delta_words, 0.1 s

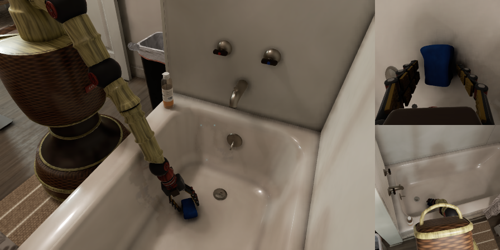R -20 1039 633, 39 92 -7, -90 37 -22, 80. Camera 1138, -1 66 76, 100 2 0

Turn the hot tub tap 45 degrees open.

R left 4 up 10
